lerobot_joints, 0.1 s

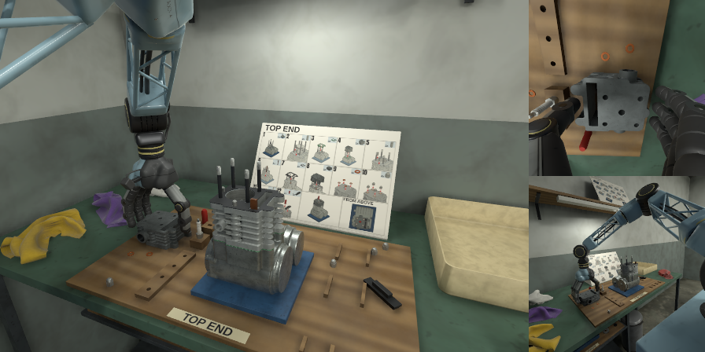R joints 25 52 58 106 -54 55 -39, 685 170 62, 0 0 -100, -11 99 0, 125, tips 0 -75 176, 30 73 179, 0 73 179, -30 73 178. Torso joints 455. Base. Camera 204 -407 442, 82 45 -35, 48 -88 -1
{"j1.pos": 25.4, "j2.pos": 52.2, "j3.pos": 57.6, "j4.pos": 105.8, "j5.pos": -54.4, "j6.pos": 54.8, "j7.pos": -38.7, "grip.pos": 82, "thumb_x.pos": 0.0, "thumb_y.pos": -75.5, "thumb_z.pos": 175.9, "index_x.pos": 30.3, "index_y.pos": 73.1, "index_z.pos": 178.6, "middle_x.pos": 0.0, "middle_y.pos": 73.2, "middle_z.pos": 178.5, "ring_x.pos": -30.3, "ring_y.pos": 73.2, "ring_z.pos": 178.4, "t1.pos": 454.8, "forward.pos": 0.0, "left.pos": 0.0, "turn_left.pos": 0.0}

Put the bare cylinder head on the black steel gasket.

{"j1.pos": 25.3, "j2.pos": 52.9, "j3.pos": 57.4, "j4.pos": 106.1, "j5.pos": -55.5, "j6.pos": 54.3, "j7.pos": -37.9, "grip.pos": 83, "thumb_x.pos": 0.0, "thumb_y.pos": -76.1, "thumb_z.pos": 176.6, "index_x.pos": 30.3, "index_y.pos": 73.5, "index_z.pos": 178.6, "middle_x.pos": 0.0, "middle_y.pos": 73.5, "middle_z.pos": 178.5, "ring_x.pos": -30.3, "ring_y.pos": 73.6, "ring_z.pos": 178.4, "t1.pos": 455.7, "forward.pos": 0.0, "left.pos": 0.0, "turn_left.pos": 0.0}
